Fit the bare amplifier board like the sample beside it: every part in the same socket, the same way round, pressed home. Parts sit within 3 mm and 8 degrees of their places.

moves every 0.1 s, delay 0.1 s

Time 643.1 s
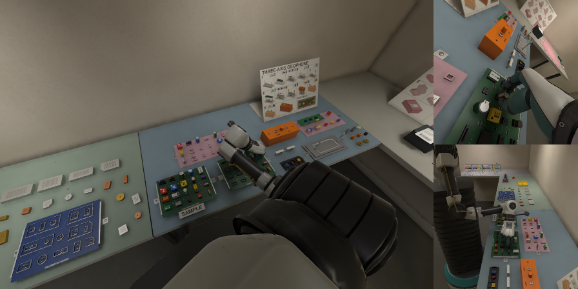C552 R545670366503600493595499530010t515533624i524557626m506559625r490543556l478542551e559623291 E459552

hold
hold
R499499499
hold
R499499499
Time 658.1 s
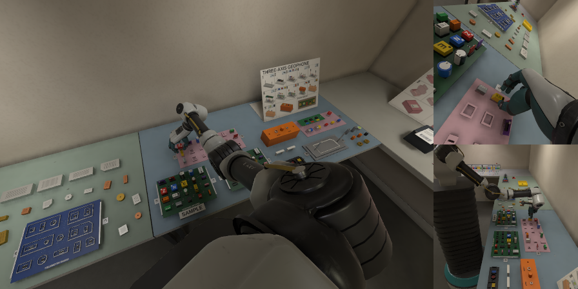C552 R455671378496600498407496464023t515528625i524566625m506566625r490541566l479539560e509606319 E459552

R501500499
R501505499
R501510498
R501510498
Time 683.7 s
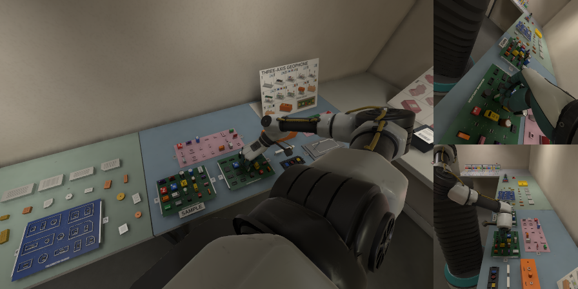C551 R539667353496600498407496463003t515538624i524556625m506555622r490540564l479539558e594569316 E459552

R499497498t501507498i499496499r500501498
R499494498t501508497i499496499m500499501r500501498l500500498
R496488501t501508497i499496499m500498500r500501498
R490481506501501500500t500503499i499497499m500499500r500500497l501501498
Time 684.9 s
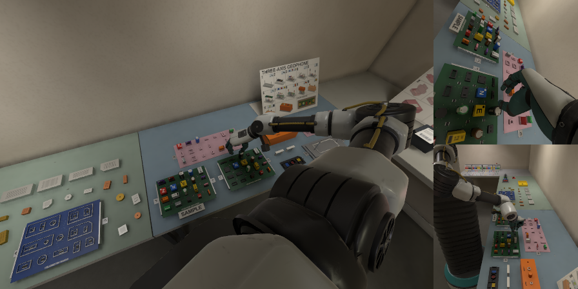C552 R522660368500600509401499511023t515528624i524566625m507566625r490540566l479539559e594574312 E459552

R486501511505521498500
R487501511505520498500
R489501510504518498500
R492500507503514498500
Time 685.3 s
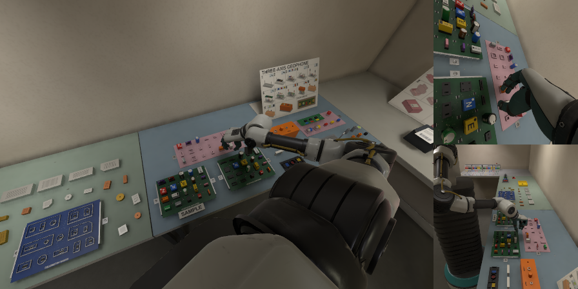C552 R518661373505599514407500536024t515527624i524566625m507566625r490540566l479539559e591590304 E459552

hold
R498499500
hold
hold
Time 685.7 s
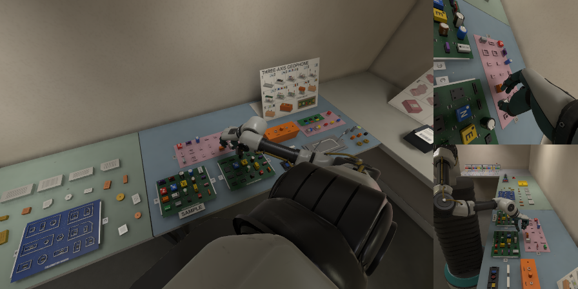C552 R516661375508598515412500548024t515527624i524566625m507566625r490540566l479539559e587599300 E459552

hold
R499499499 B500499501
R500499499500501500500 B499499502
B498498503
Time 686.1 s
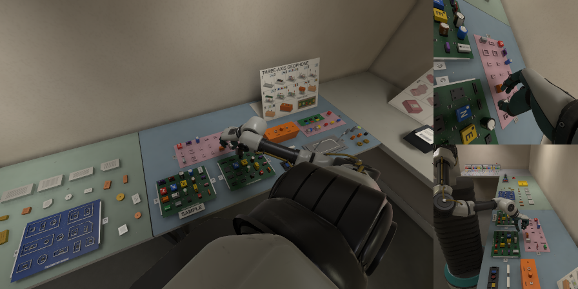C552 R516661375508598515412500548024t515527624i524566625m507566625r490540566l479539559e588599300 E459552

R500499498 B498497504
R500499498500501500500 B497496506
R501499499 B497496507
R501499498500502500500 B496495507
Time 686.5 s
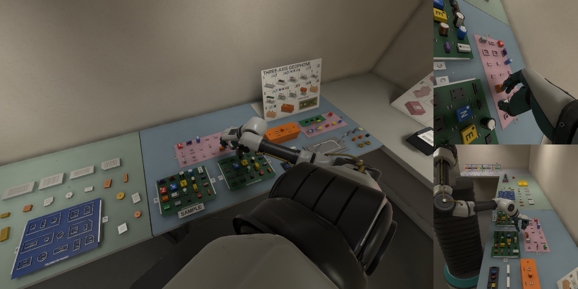C552 R517661375508599515413500549024t515527624i524566625m507566625r490540566l479539559e588598299 E459552

R501498497 B496494508
R501499497500502500500 B495494510
R501499498500502500500 B495493511
R501499497500502500500 B495492511
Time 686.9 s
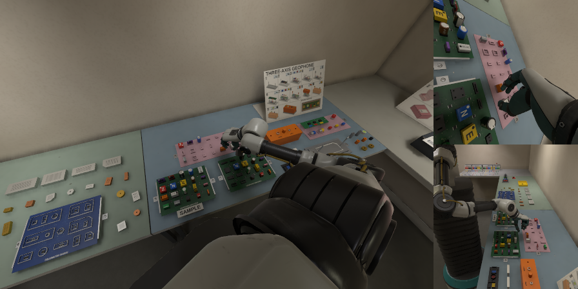C552 R518661374509599515414500552024t515527624i524566625m507566625r490540566l479539559e589597299 E459552

R501499497500503500500 B494492512
R502499497500503499500 B493492514
R502498496500503499500 B493491515
R502498496500503500500 B493490515
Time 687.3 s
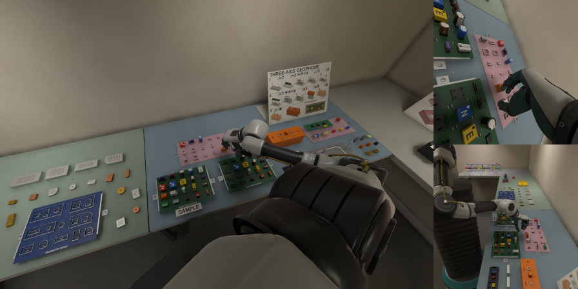C552 R519661373510598514417500555024t515527624i524566625m507566625r490540566l479539559e590596298 E459552

R502499497500503500500 B493489516
R502499497500503500500 B492489516
R502499497500504500500 B492488517
R502499496500504500500 B491488518
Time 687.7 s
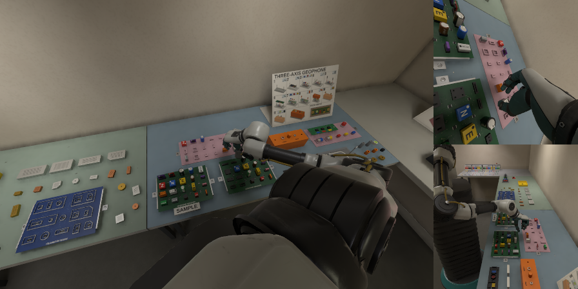C552 R520661371510598514420500560024t515527624i524566625m507566625r490540566l479539559e592595297 E459552

R502499495500504500500 B491488519
R502498495500504500500 B491488519
R502498495500504500500 B491487519
R502499496500504500500 B491487520
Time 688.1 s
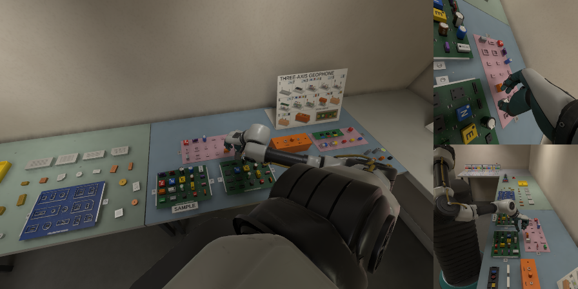C552 R521661369511599513424500564024t515527624i524566625m507566625r490540566l479539559e593594297 E459552

R503500496500504500500 B490486521
R503500495500504499500 B490486521
R502499495500504499500 B490486520
R501498495500504500500 B490486521
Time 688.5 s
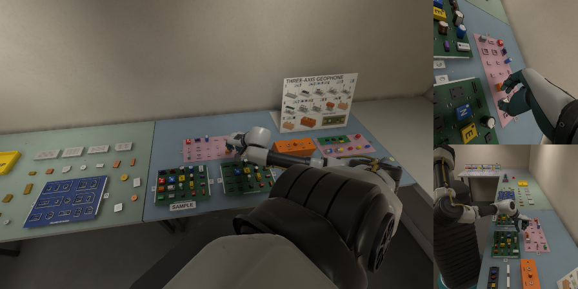C552 R523661368512598512428500569024t515527624i524566625m507566625r490540566l479539559e594593295 E459552

R501499495500504500500 B490486521
R502499495500504500500 B490487521
R502499495500505500500 B490486521
R502499495500505500500 B490486521
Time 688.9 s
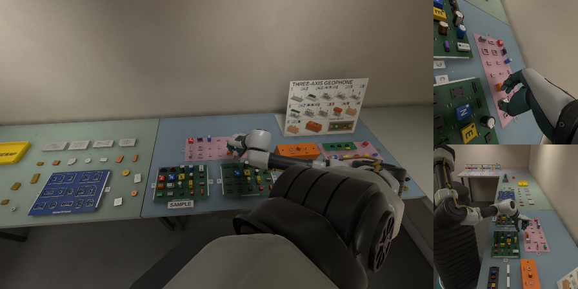C552 R524661365513598512432500574024t515527624i524566625m507566625r490540566l479539559e595592294 E459552

R501499495500504500500 B490486521
R501499495500504500500 B491486521
R501499495500504499500 B491486521
R501499495500504499500 B490487520
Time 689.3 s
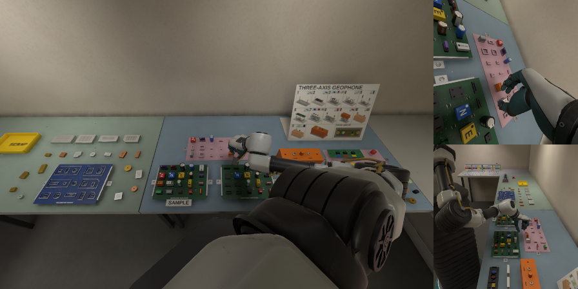C552 R525661363514598511437500578024t515527624i524566625m507566625r490540566l479539559e596592292 E459552

R501499495500504500500 B490487520
R500499494500504500500 B491487520
R500499495500504500500 B491488519
R500499496500504500500 B491488518
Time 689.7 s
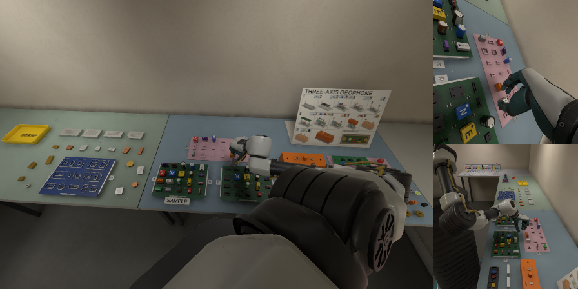C552 R526661361514598510442500582024t515527624i524566625m507566625r490540566l479539559e596593290 E459552

R501499496500503500500 B492488518
R501499496500503500500 B492489517
R500499496500503499500 B492489516
R499499495500504500500 B492489516
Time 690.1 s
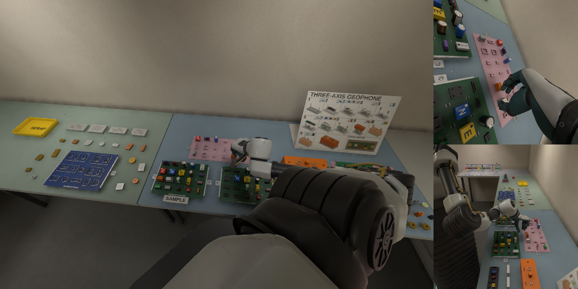C552 R527661359515598509446500584024t515527624i524566625m507566625r490540566l479539559e597593289 E459552

R499499496500503500500 B493490516
R500499497500503500500 B493491515
R499499497500503500500 B494491513
R499500497 B494492512
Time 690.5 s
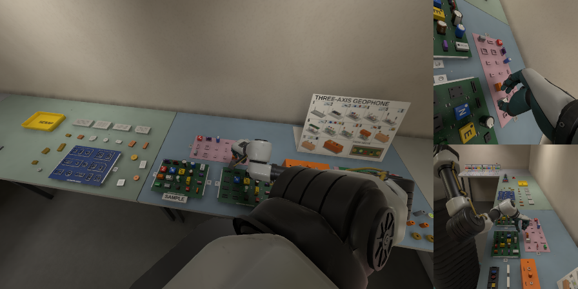C552 R528661358515599509451500587024t515527624i524566625m507566625r490540566l479539559e597594287 E459552

R499500497500502499500 B495493512
R499499497500503499500 B495493511
R498498498500502500500 B495493509
R499499498500501500500 B496494508
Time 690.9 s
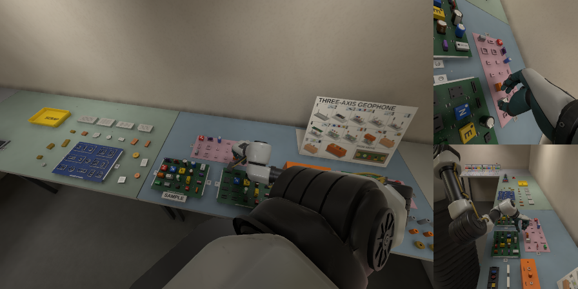C552 R528661356516598508453500589024t515527624i524566625m507566625r490540566l479539559e596596285 E459552

R500499498500501500500 B497495508
R498499498500502500500 B497496507
R498499499 B497497506
R498499499500501500500 B498497504
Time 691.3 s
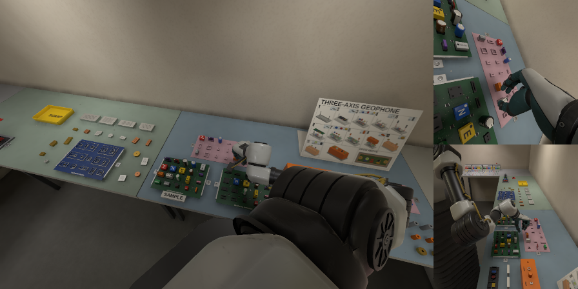C552 R528661355516598508455500589024t515527624i524566625m507566625r490540566l479539559e596597284 E459552

R498499499 B498498503
hold
B499499501
hold
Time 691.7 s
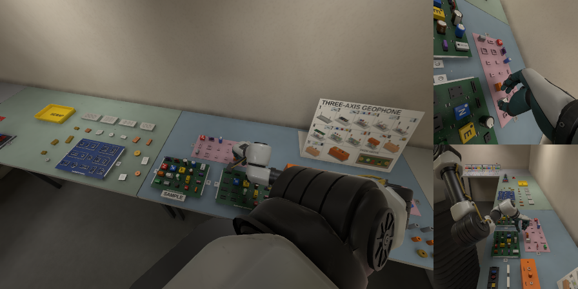C552 R528661355516598508456500590024t515527624i524566625m507566625r490540566l479539559e596597284 E459552

R499499500
hold
hold
R507500510500506500500
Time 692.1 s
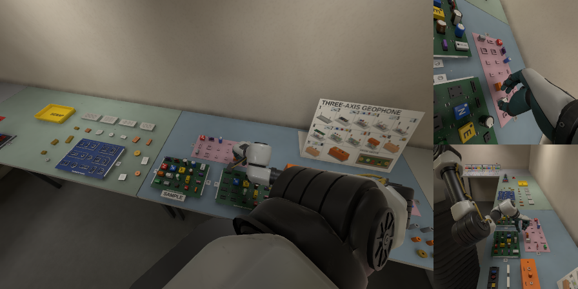C552 R528661355515598508456500590024t515527624i524566625m507566625r490540566l479539559e596596284 E459552

R516501521501513500500
R526503531501520500500
R532504538501524500500
R534506541502526500500
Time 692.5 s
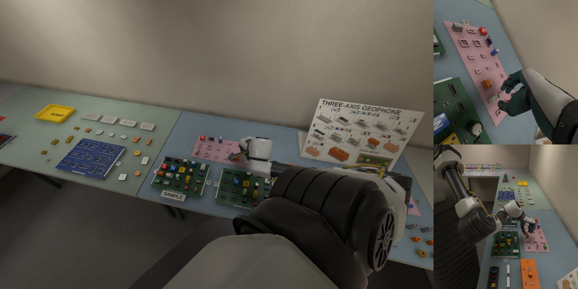C552 R539663368517599504481499598024t515527624i524566625m507566625r490540566l479539559e596593292 E459552

R535508541502526500500
R532512537501524500500
R527514532501521499500
R517517520501514499500
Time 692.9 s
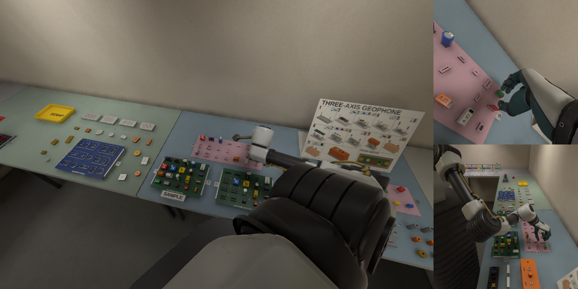C552 R554668384517599500518497598024t515527624i524566625m507566625r490540566l479539559e587602295 E459552

R508517509501507499500
R502511503
hold
hold
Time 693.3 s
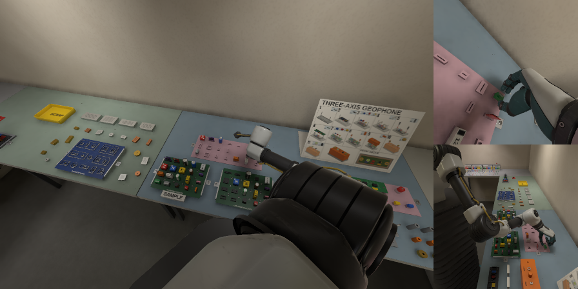C552 R556673387518598499524496597024t515527624i524566625m507566625r490540566l479539559e582608294 E459552

hold
hold
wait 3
R498499500
hold
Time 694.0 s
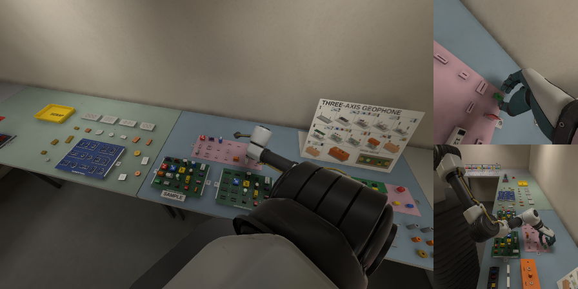C552 R556673387518598500524496597024t515527624i524566625m507566625r490540566l479539559e581608294 E459552

hold
hold
R500503500
R501509500
R500510499
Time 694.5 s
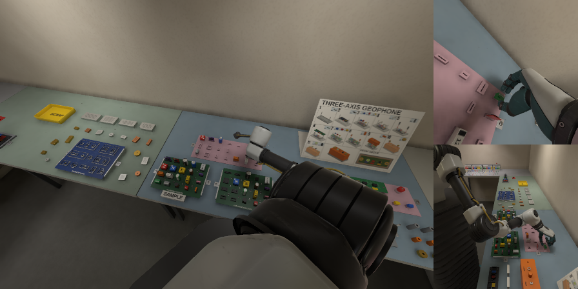C552 R556675387518598499524496597024t515527624i524566625m507566625r490540566l479539559e580609293 E459552

R499507499t500505500i500496500m500495500
hold
R499500500m500495500
Rt500504500i500496500m500495500
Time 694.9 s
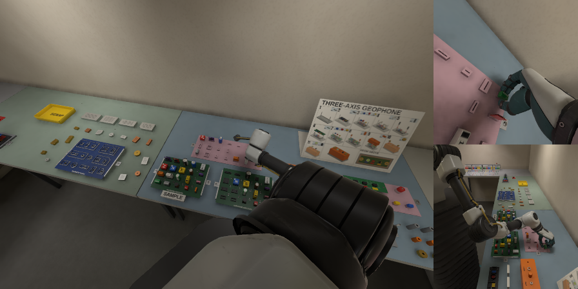C552 R556678387518598500523496597016t515531624i524562625m507562625r490540566l479539559e578611293 E459552

Rm500495500
Rt500504500i500496500m500495500
Rt500501500i499500500m500499499
Rt500506498i499499499m499497498r500500499l500501499
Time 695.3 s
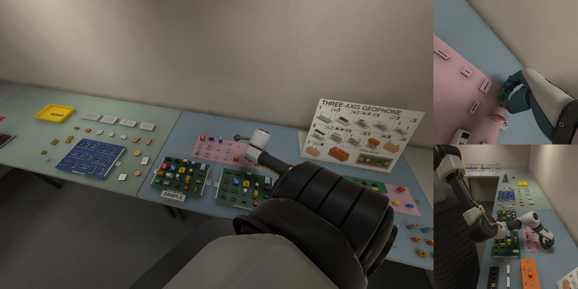C552 R556678387518598500523496597011t515533625i524560625m507558626r490540566l479539559e578611293 E459552

Rt501510496i499497498m499495497r500500497l500500498
Rt501512496i500495498m499494497l501500497
Rt501510497r500500497l501500497
Rr500500497
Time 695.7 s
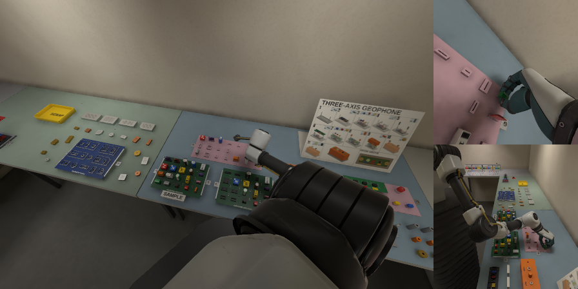C552 R556678387518598500524496597010t515534624i524560625m506558625r490540563l479539557e578611293 E459552

R499496499i499496499r500500497l500500498
R499492500r500500497l500500498
R497488499500499500500
R487483494500491500500t500510497r500501497l500501498
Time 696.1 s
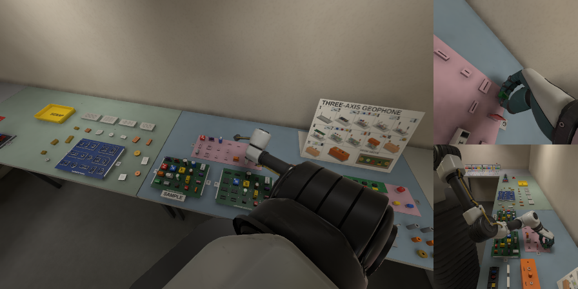C552 R556676387518598500523496597010t515534624i523560625m506558625r490540560l479539554e580609293 E459552

R475479489500482500500
R464482483500472500500
R456487478500465500500r499501499l500501499
R454490475500461500500
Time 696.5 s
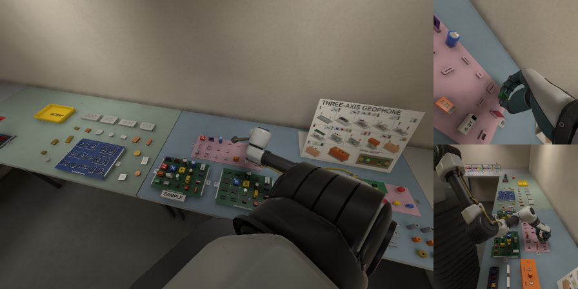C552 R545669381517598505492496600010t515534624i523560625m506558625r490541557l479540552e587604291 E459552

R455492473500459501500
R459494472500459501500m500495498r500501499l500501499
R461494472499458500500
R465495472499458500500
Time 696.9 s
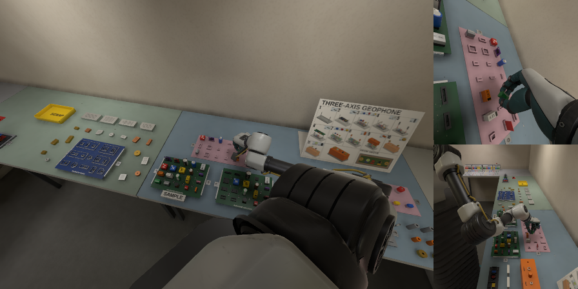C552 R526666370511598514436496577010t515534624i523560625m506558625r490542557l478541551e592599290 E459552

R469496471500458501500
R475497471500461501500
R478497472499462500500
R481497472499462500500
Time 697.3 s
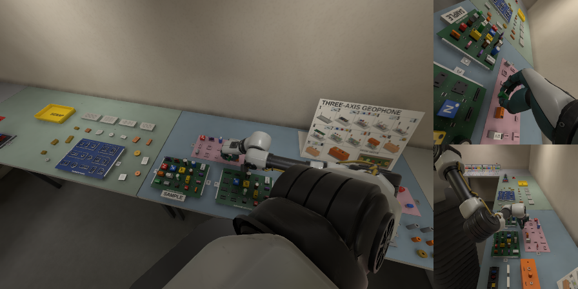C552 R513665358501598518404496527010t515534624i523560625m506558625r490542556l478542551e594593296 E459552

R483498471499461500500
R486498469499460500500
R489498466499457501500
R492499463499455501500
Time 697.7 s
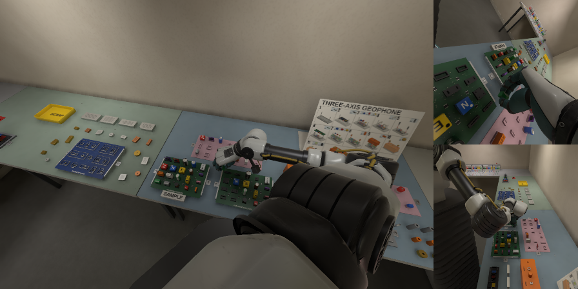C552 R507664344492598516405497469010t515534624i523560625m506558625r490542556l478542551e592593300 E459552

R495501461499454500500
R499503461499455500500
R503506463499457500500
R506509467499462499500
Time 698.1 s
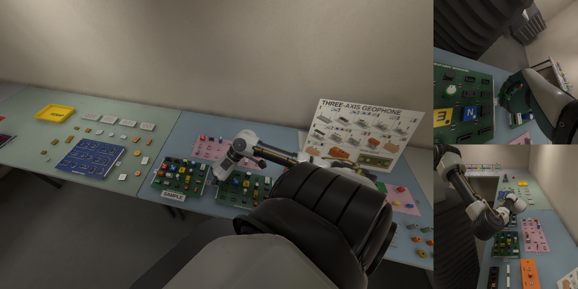C552 R506666327483598507445496416010t515534624i523560625m506558625r490542556l478542551e582607295 E459552

R505513477499474499500
R502515487499485499500
R501510494499493499500
hold
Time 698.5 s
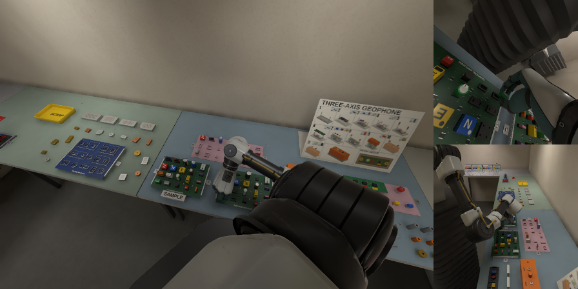C552 R508671319482598500476496403010t515534624i523560625m506558625r490542556l478542551e574617288 E459552

R499499500500500500500
hold
hold
R500500499500497500500
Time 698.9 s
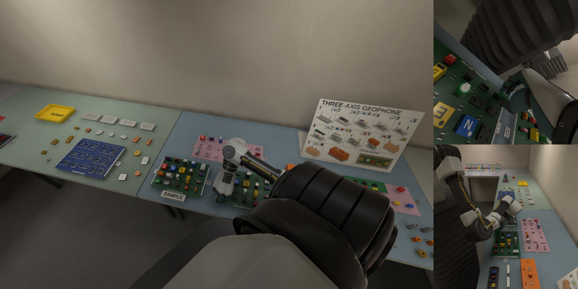C552 R508672319482598500477496403010t515534624i523560625m506558625r490542556l478542551e573617288 E459552

R501501499500495500500
R500502500
hold
R499503500
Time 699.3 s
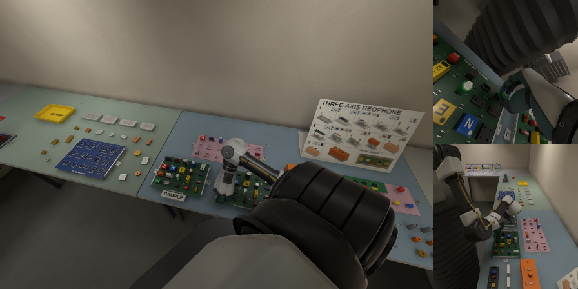C552 R508673319482598499481496402010t515534624i523560625m506558625r490542556l478542551e572618288 E459552

R499505500t499510497r500501499
hold
hold
R499504500t500513496i499494498m500493497r500500501
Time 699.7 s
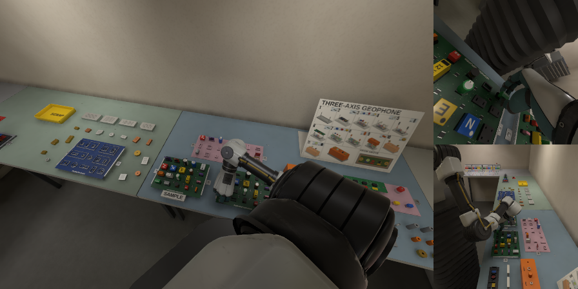C552 R508674319482598499481496402010t514534624i523559625m506558625r490543556l478542551e571618288 E459552

R499506500t502524490i498489496m500488494l501500501
R499508500t504533485i498484494m499484492
R499510500t504533484m499484492
R500511501500500499500t505533484m499483492r500500499
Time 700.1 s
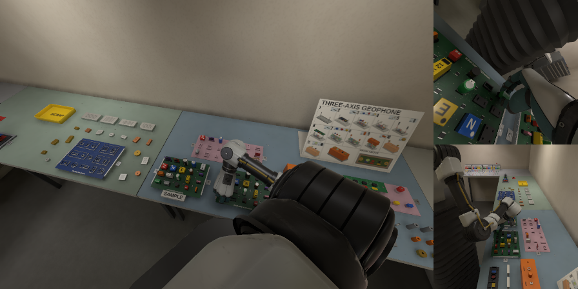C551 R508675319481598499482496402008t514535623i524558624m506558625r490543557l479542552e570619287 E459552

R500510501l500500499
hold
R501510500
hold
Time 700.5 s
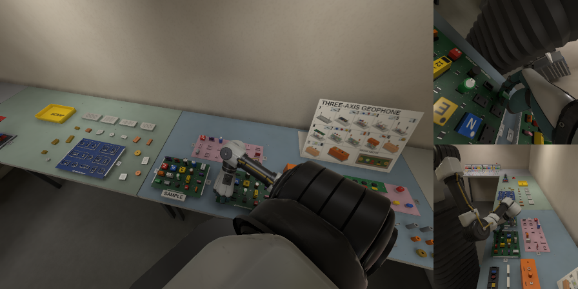C551 R508676320481598499482496402007t515535623i525558624m509558624r490543556l478542551e570620287 E459552

hold
R500505500
R499500500t503525489i497489496m496487494
R499500500t501509497i499496499m498496498
Rt500499500i500501500m501500500
Rt500497500i500503500m501502500
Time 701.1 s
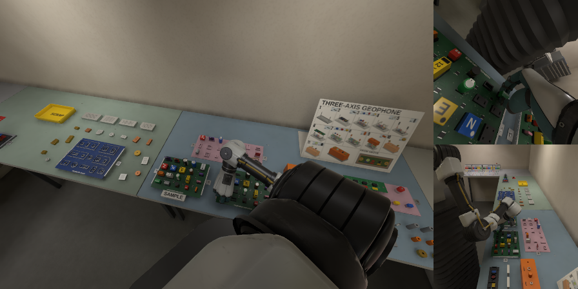C552 R508675319482598499482496402009t515535624i525559625m508559625r490543556l478542551e570619287 E459552

Rm501502500
Rm501501499
R499497500t500499500i500499500
R499483502500502500500
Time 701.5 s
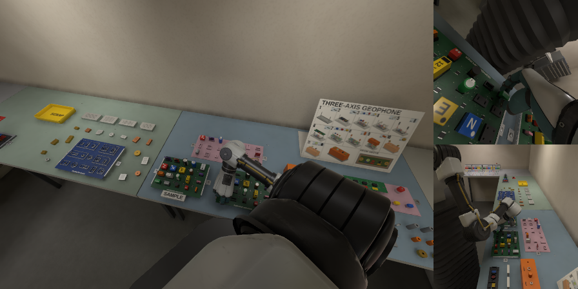C552 R508676319482598499481496402014t515532623i525562625m510561625r490543556l478542551e570620286 E459552

R497468506500506500500t500493500i500506500m500507500r500499502l500499501
R493462518500519500500t500490500i500511500m498512500r500499504l500498504
R489466529500533500500t500491501i499510501m498510501l500499503
R487476537500542500500m497505501r500499506l501499505
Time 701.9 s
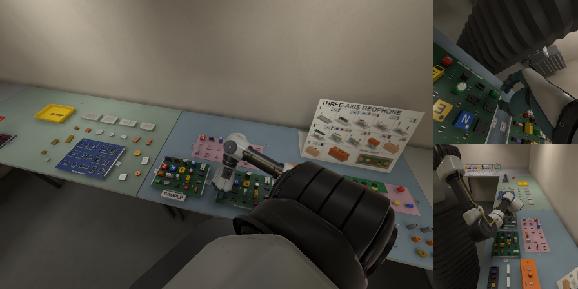C552 R506663325483598503462496407030t515525624i525569625m509570624r490541559l478540553e582605298 E459552

R485486540500546501500i499501500
R484493541500546501500r500500503l500500503
R483497542501546500500m499500500r500500502l500500502
R483500543501547500500r500500502l500500502
